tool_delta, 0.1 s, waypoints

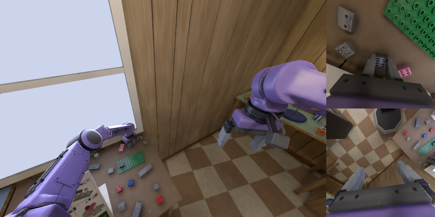R 242 306 207, 0 100 0, -99 0 13, 94. L -262 775 523, -9 99 6, -60 0 -80, 30. Base. Camera 794, 0 61 79, 100 0 0

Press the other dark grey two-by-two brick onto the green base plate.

R499500501 L500500498500500500489 B500500500
